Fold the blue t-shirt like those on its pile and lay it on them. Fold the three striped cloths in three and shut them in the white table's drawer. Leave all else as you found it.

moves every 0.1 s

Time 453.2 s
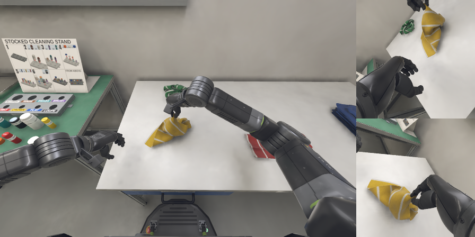C550 R495608346497600504439495579010t512539624i521550626m504577625r488573622l472581610e581589302 L435625311501600502463502407043t515482624i521424625m504424625r488423622l472421609e363564240 E500547

Rr500502500
Rr500502500
Rr500502500
Rr500502500
Rm499498501r499498501l499496500
Rm499496499r499497500
Rm499496499r499497500l500496500
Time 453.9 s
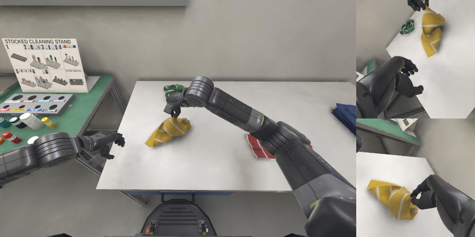C550 R495608346497600504439495579009t512539624i521550626m504575625r487574623l472577610e581589302 L435625311501600502463502407043t515482624i521424625m504424625r488423622l472421609e363564240 E500547

Rm500496499r499496500l500496500
Rm500496499l500496500
Rm500496499r499497500l500496500
Rm500496499r500496499l500496500
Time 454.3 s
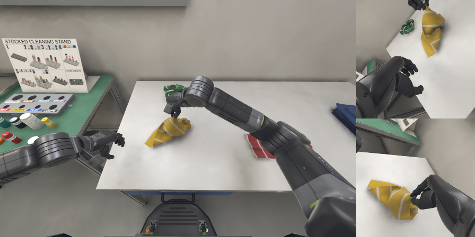C550 R495608346497600504439495579006t512539624i521550626m503570624r486570622l472572610e581589302 L435625311501600502463502407043t515482624i521424625m504424625r488423622l472421609e363564240 E500547

Rm500496499l500496500
Rm501496498r500497500l500496500
Rm501496498r500497500l500496500
Rm500496498l500496500
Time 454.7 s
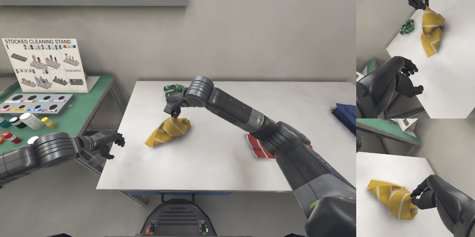C550 R495608346497600504439495579004t512539624i521550626m504565622r486566622l471567610e581589302 L435625311501600502463502407043t515482624i521424625m504424625r488423622l472421609e363564240 E500547

Rm500496498r501497499l500496500
Rm500496498r501497499l500496499
Rm500496498l500496499
Rm500496498r500498500l501496499
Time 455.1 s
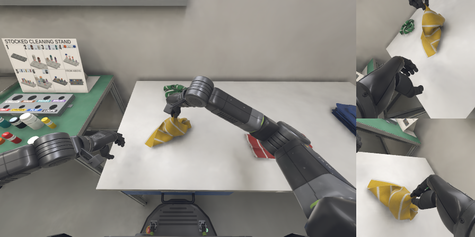C550 R495608346497600504439495579001t512539624i521550626m504559619r487562621l471562609e581589302 L435625311501600502463502407043t515482624i521424625m504424625r488423622l472421609e363564240 E500547

Rm500496498r500498500l501496499
Rm500496498r500497500 L502499501
Rm500496498l501497499 L507500505500501500500
Rm501496498r501497499 L513502511500502500500
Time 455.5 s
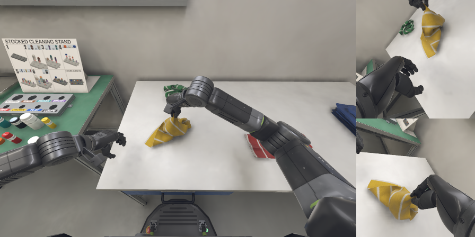C550 R495608346497600504439495579000t512539624i521550626m504554616r487559621l473557608e581589302 L436625313501600502462502408043t515482624i521424625m504424625r488423622l472421609e364567242 E500547

Rm501497498r501497499l501498500 L521503519500503501500
Rm500497498r500497499l501498500 L527504525500503501500
Rm500497498r500497500 L531504528500503500500
Rm500497498r500497500l501497499 L530505527500504500500
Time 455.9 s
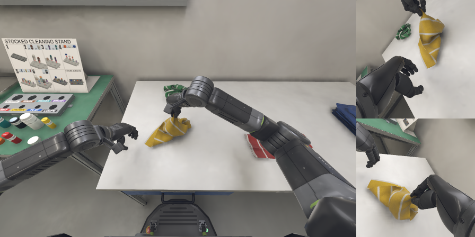C550 R495608346497600504439495579000t512539624i521550626m505551614r487556620l474555608e582589302 L446627322501600501458501409043t515482624i521424625m504424625r488423622l472421609e371584253 E500547

Rm500497498r501497499 L530505527501504500500
Rm500497497r501497499 L529505525501504500500
Rm500497497r501497499 L524507520
Rm500497498r500497499 L519511514500502500500
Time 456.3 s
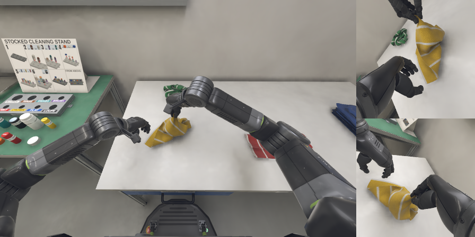C550 R495608346497600504439495579000t512539624i521550626m505548611r488552619l474553607e581589301 L457630333501600501453501412043t515482624i521424625m504424625r488423622l472421609e382595266 E500547

L516514510
Rm500497498 L514515507501501500500
L510514505
L506512502
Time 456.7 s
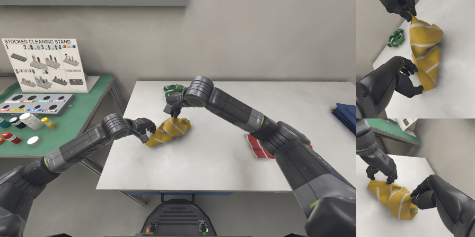C550 R495608346497600504439495579000t512539624i521550626m504547611r488550618l474553607e581589301 L463638337501600501452501412043t515482624i521424625m504424625r488423622l472421609e387600269 E500547

L503511500
L501509500
L501507500
L501506499
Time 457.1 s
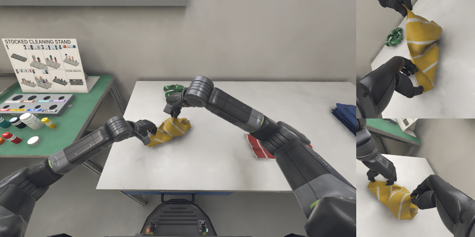C550 R495608346497600504439495579000t512539624i521550626m504547611r488550618l474553607e581589302 L464641337501600502452502412045t515483624i521424625m504424625r488423622l472421609e388601268 E500547

Rm501497499
hold
Rm501497498
Lt501499501
Lt501497500i500503500m500502500r500503500l500503500
Lt501495500i500505500m500505500r500505500l500505500
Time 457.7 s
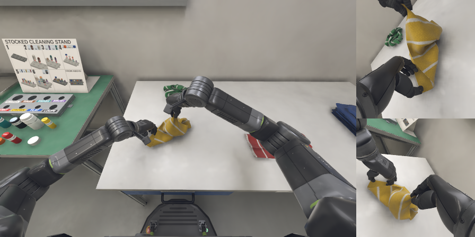C550 R495608347497600504439495579000t512538624i521550626m504546610r488550618l474553607e581589302 L464641337500600501452501412043t514483624i521425625m504425625r488424622l472422609e389601269 E500547

Li500505500r500505500l500505500
Li500505500m500505500r500506500l500505500
Li500505500m500505500r500506500l500505500
Li500505500m500505500r500506500l500505500
